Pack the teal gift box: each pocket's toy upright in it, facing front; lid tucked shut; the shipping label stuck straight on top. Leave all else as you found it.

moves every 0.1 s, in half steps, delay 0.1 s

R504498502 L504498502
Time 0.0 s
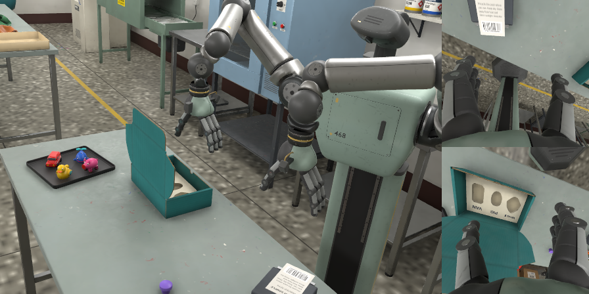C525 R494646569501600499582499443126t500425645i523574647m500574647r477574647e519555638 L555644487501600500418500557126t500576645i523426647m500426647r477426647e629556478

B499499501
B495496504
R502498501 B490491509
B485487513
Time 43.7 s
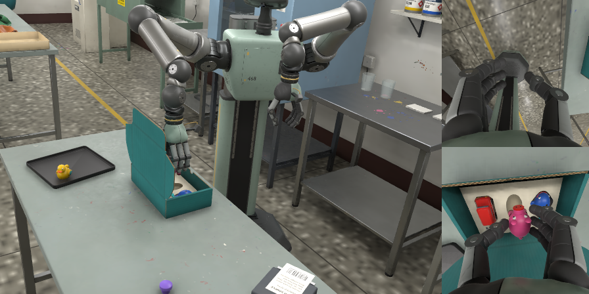C525 R476676581506599490553488416034t500481644i523532647m500533649r477532647e437572648 L566644610500600501403500478032t500525645i523476647m500476647r477476647e622555659

R502544501
R504538500
R503528503
R500522504
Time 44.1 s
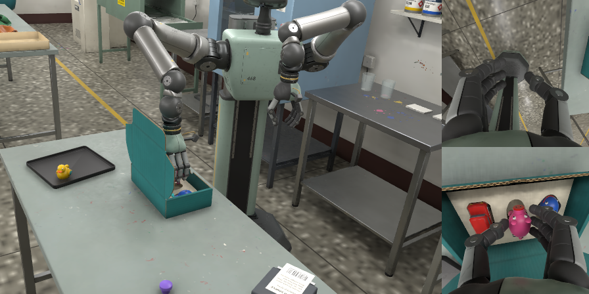C525 R476686582508599488553485416034t500481644i523532647m500533649r477532647e435577646 L566644610500600501403500478032t500525645i523476647m500476647r477476647e622555659

R498518504
R501518503
hold
hold
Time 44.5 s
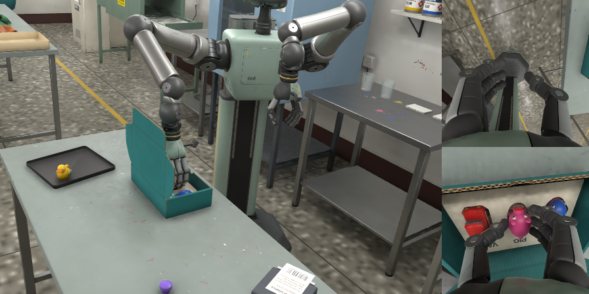C525 R476691582508599488552485416034t500481644i523532647m500533649r477532647e436579645 L565643610500600500403501478032t500525645i523476647m500476647r477476647e622555659

R501500503t500493503
Rt500492503
Rt500491501m500505500
Rt500494500
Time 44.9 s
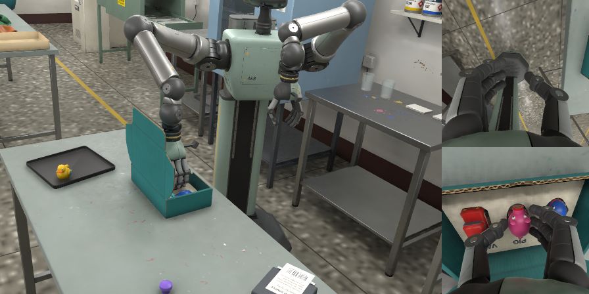C525 R476691582508599488553485416035t500479644i523532647m500532648r477532647e436579645 L566643610500600500403500478032t500525645i523476647m500476647r477476647e622555659

Rt500496499m500507501
Rt500496498m500504500
Rm500501500
Rm500499500
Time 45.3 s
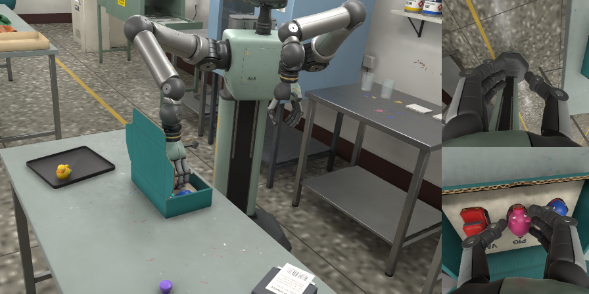C525 R476691582508599488553485416044t500477643i523532647m500538649r477532647e436580645 L566644610500600501403501478032t500525645i523476647m500476647r477476647e622555659

hold
R501498503t500499502
Rt500502503m500499500
hold
Rt500503502
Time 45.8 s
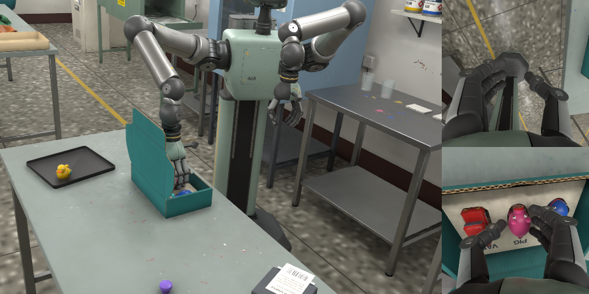C525 R476691582508599488552485416044t500475643i523532647m500537649r477532647e436580645 L566644610500600500403501478032t500525645i523476647m500476647r477476647e622555659

Rt500503502
Rt500502501
R502496501t500497501i500498500m500494498r500498500
R503464499t500497500i500495500m500491498r500495500
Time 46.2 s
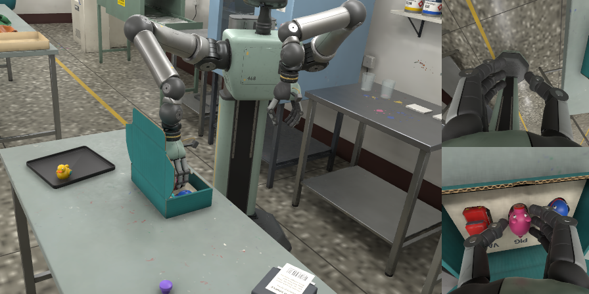C525 R475691582508599488553486416042t500477645i523532647m500536649r477532647e436579645 L566643610500600500403500478032t500525645i523476647m500476647r477476647e622555659

R501428503m500491498r500495500
R498410514i500495500m500493499r500495500
R496414524t500501500i500499500m500499500r500499500
R497448518t500504499i500499499m500499499r500499499
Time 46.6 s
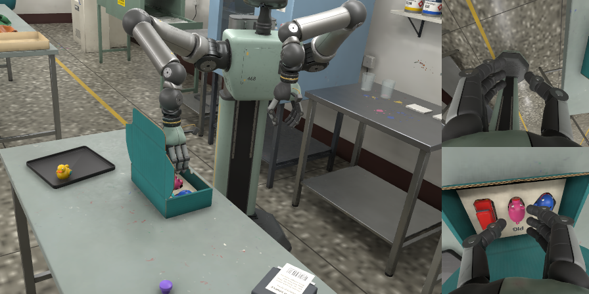C525 R475677584508599487553485416035t500475645i523527647m500527647r477527647e434575650 L566644610500600501403501478032t500525645i523476647m500476647r477476647e622555659

R499482506t500499500i500498500m500498500r500498500
Rt500499500i500497500m500497500r500497500
hold
hold
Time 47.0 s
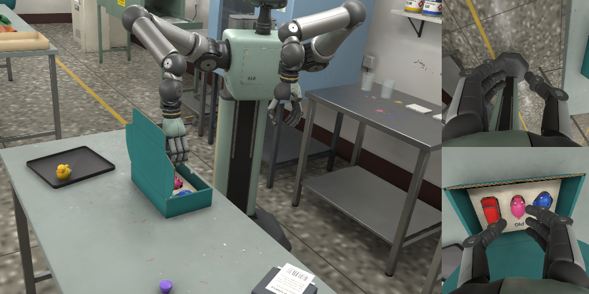C525 R475673585508599488553485416032t500475645i523525647m500525647r477525647e433573653 L566644610500600501403501478032t500525645i523476647m500476647r477476647e622555659

hold
hold
R502496505
hold
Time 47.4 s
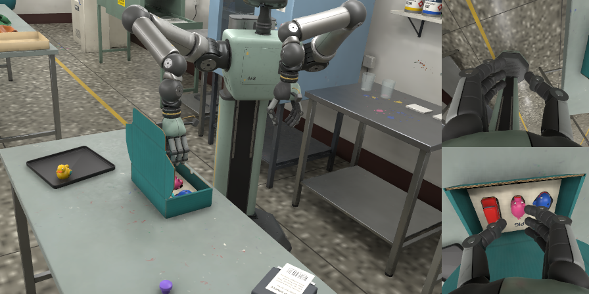C525 R475672585508599488553485416032t500475645i523524647m500524647r477524647e433573653 L566643610500600500403501478032t500525645i523476647m500476647r477476647e622555659

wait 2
R501496503 L501496503
R501490503e506488496 L501490503e496494498
R501480503e506476496 L501480503e497482497
R501468503e504468495 L503470503e497472497
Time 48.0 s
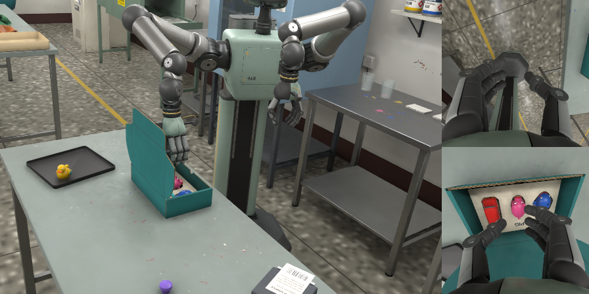C525 R475672585508599488553485416032t500475645i523524647m500524647r477524647e433572654 L566643610500600501403501478032t500525645i523476647m500476647r477476647e622555660

R501460503e502464496 L503462503e497464497
R501452503e503458497 L501454503e496460498
R501446503e503454499 L501446503e495456502
R501450503e503456497 L501450503e496458500
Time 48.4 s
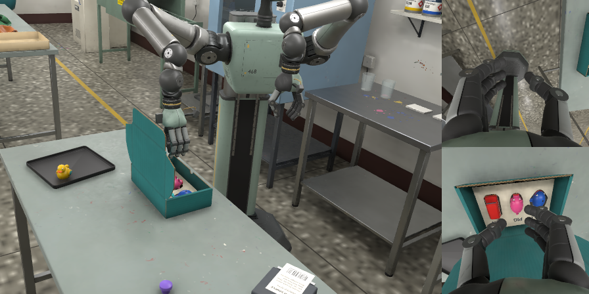C525 R475663585508599488553485416032t500475645i523524647m500524647r477524647e433563654 L566634610500600500403500478032t500525645i523476647m500476647r477476647e622547660

R501456503e504458495 L503458503e496460498
R501458503e504460495 L503460503e496462498
R501460503e502462494 L501462503e497464497
R501456503e502458496 L501456503e496460498
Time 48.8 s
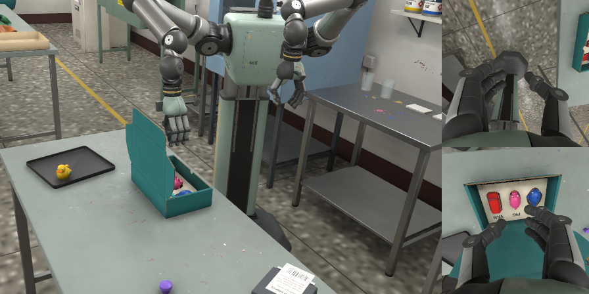C525 R475653585508599488553485416032t500475645i523524647m500524647r477524647e433554654 L566625610500600500403501478032t500525645i523476647m500476647r477476647e622537660

R501458503e504458495 L500458504e496460498
R503456503e504460495 L502458505e496462498
R503458503e502462494 L503460503e497464497
R501458503e502460496 L501458503e497462497
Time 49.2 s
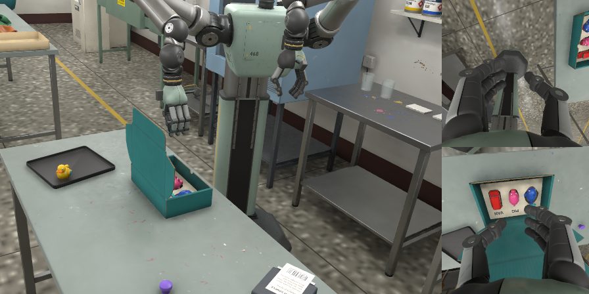C525 R475644585508599488553485416032t500475645i523524647m500524647r477524647e433545654 L566615610500600500403501478032t500525645i523476647m500476647r477476647e622528660

R501458503e504458495 L501458503e494460498
R501456503e504458495 L501458503e494460498
R501456503e502460494 L503458503e497462497
R501454503e502458496 L503456503e497460497
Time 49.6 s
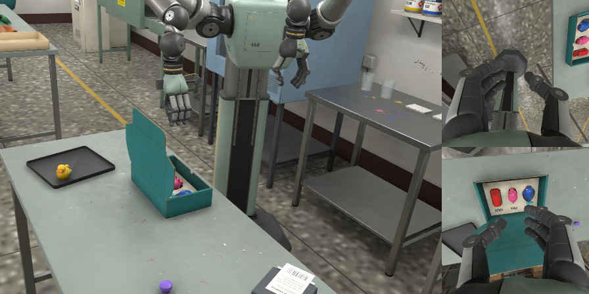C525 R475635585508599488553485416032t500475645i523524647m500524647r477524647e433536654 L566606610500600501403501478032t500525645i523476647m500476647r477476647e622519660

R503456503e504458495 L503456503e496460498
R503458503e504460495 L501458503e494462498
R501460503e504462495 L501460503e494464498
R501460503e502462494 L503462503e497464497
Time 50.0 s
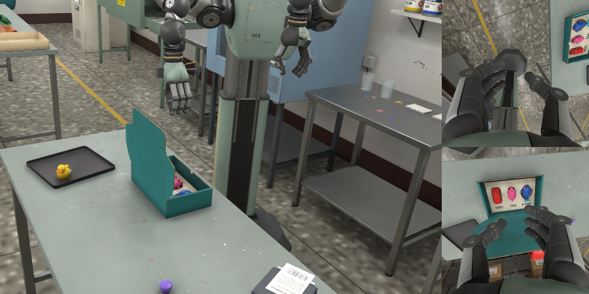C525 R475626585508599488553485416032t500475645i523524647m500524647r477524647e433527654 L566597610500600500403501478032t500525645i523476647m500476647r477476647e622510660

R501462503e502462494 L503464503e498464495
R503470503e503464493 L502470505e499466493
R503480503e503476493 L500482504e496478494
L501492503
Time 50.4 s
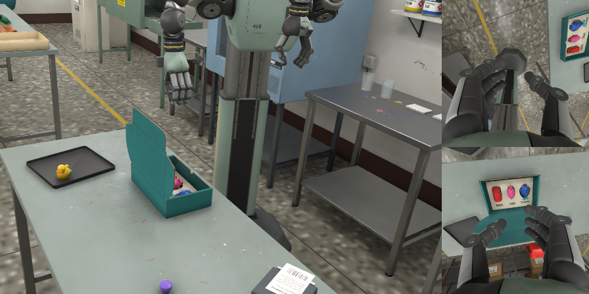C525 R475618585508599488553485416032t500475645i523524647m500524647r477524647e433518653 L566590610500600501403501478032t500525645i523476647m500476647r477476647e622502660

R501496503
hold
hold
L503496503
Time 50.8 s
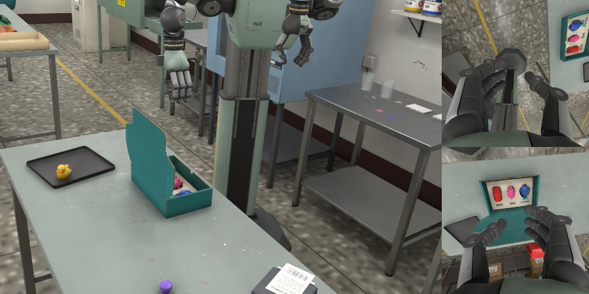C525 R475618585508599488553485416032t500475645i523524647m500524647r477524647e433517653 L565589610500600501403501478032t500525645i523476647m500476647r477476647e622500659

hold
B501501497
B503504491
B506507483
B509510475
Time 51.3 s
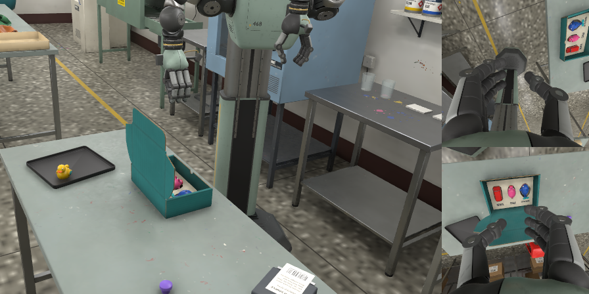C525 R474617586508599488552485416032t500475645i523524647m500524647r477524647e433517654 L565589610500600500402501479032t500525645i523476647m500476647r477476647e622500658

B511512468
B513515462
B515517456
B518519450
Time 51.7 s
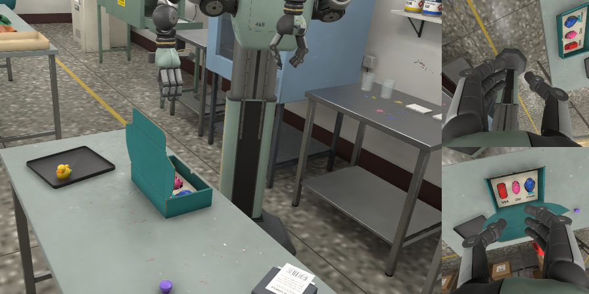C525 R467618590507599487544485411032t500475645i523524647m500524647r477524647e432517662 L560589605500600500401500488032t500525645i523476647m500476647r477476647e621500648

B520521444
B522523439
B523525434
B525526429
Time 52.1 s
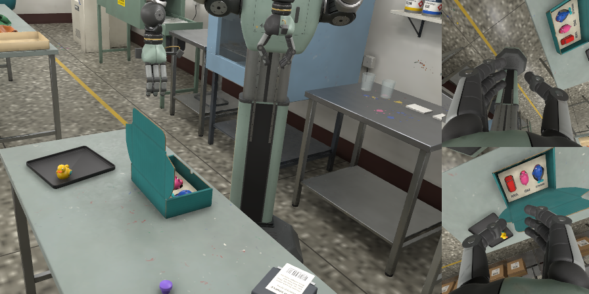C525 R455617599505599486528485405032t500475645i523524647m500524647r477524647e433517676 L549589598501600500400501505032t500525645i523476647m500476647r477476647e617500630

B526527426
B528528423
B529530420
B529530419
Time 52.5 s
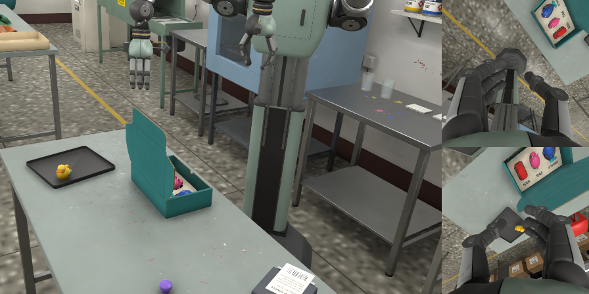C525 R442617615501599485506485401032t500475645i523524647m500524647r477524647e438517695 L533589593501600500404501527032t500525645i523476647m500476647r477476647e606500608

B529530418
B530530418
B530530418
B529530418
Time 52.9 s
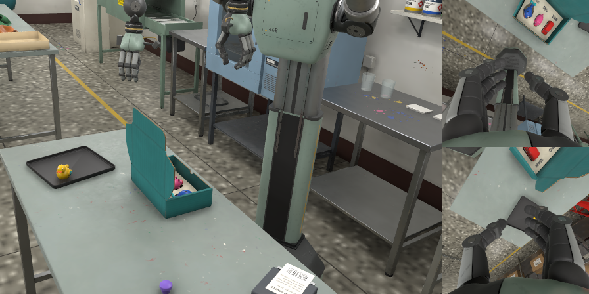C525 R432617634498599485481485403032t500475645i523524647m500524647r477524647e448517713 L515589590501600500414501551032t500525645i523476647m500476647r477476647e589500587

B528530420
B527529424
B527527426
B526526428
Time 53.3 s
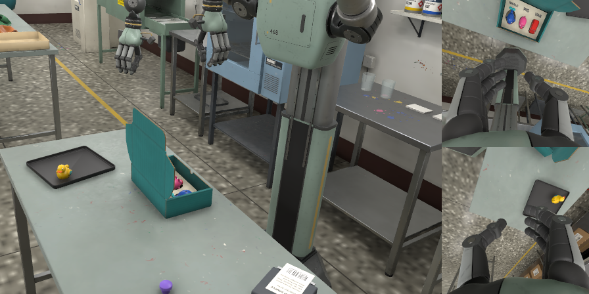C525 R427618656494599486458485411032t500475645i523524647m500524647r477524647e462517728 L497589593501600500429501570032t500525645i523476647m500476647r477476647e569500572

B524525432
B522524437
B520522443
B518520448
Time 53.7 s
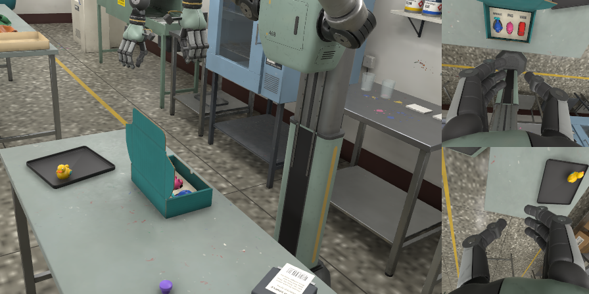C525 R427618674492599488440485421032t500475645i523524647m500524647r477524647e476517738 L482589598501600500445501584032t500525645i523476647m500476647r477476647e548500563

B516517454
B514515460
B511513467
B509510473
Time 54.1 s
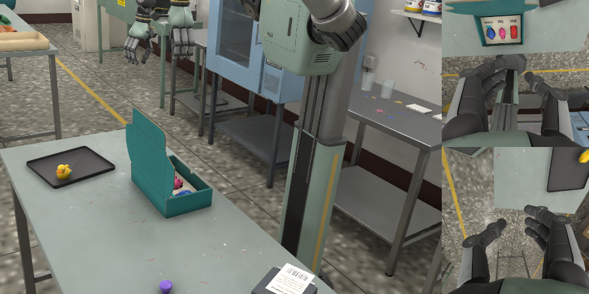C525 R430617687490599489429485431032t500475645i523524647m500524647r477524647e487517743 L473589603501600500458501591032t500525645i523476647m500476647r477476647e533500559

B507507481
B504505489
hold
hold
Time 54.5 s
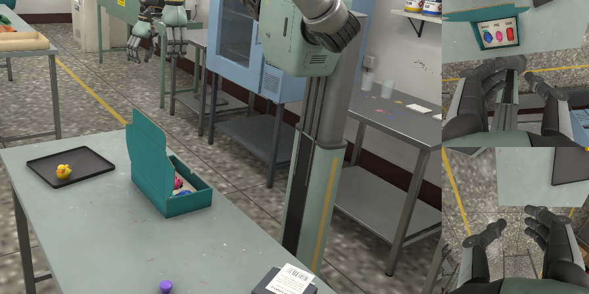C525 R431618692489599490425485436032t500475645i523524647m500524647r477524647e492517744 L469589606501600500464501593032t500525645i523476647m500476647r477476647e526500558

hold
hold
hold
hold
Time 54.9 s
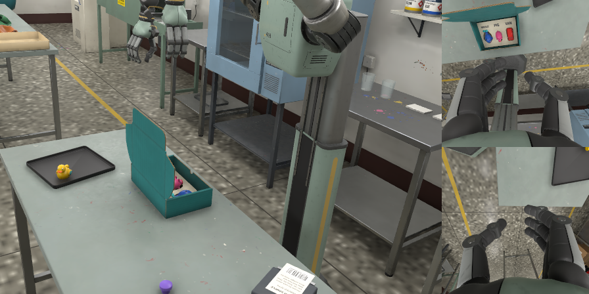C525 R431617693489599490425485436032t500475645i523524647m500524647r477524647e492517744 L469589606500600500464501593032t500525645i523476647m500476647r477476647e526500558

hold
hold
hold
hold
